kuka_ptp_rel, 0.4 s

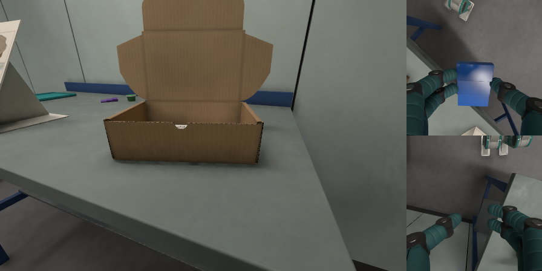R joints 87 86 -36 137 116 -103 -12, 313 -238 183, 1 0 -100, 0 100 0, 36, tips 0 -27 146, 12 26 146, -12 26 147. L joints 90 129 -45 142 129 -91 -19, 237 343 212, 0 0 -100, -50 87 0, 43, tips 0 30 145, 12 -30 146, -12 -30 146. Torso joints 439. Base. Head 4 22. Camera 197 5 154, 92 6 -38, 6 -100 0

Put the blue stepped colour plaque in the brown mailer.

R: PTP_REL {A1 -0.19, A2 -0.08, A3 -0.13, A4 -0.37, A5 -0.28, A6 -0.04, A7 -0.39}
R: GRIP(35.5)
L: PTP_REL {A1 -1.98, A2 -7.18, A3 3.32, A4 -0.57, A5 -1.60, A6 -0.65, A7 5.16}
L: GRIP(28.0)
SET_base({forward 0.2, left -0.6, turn_left 0.04})
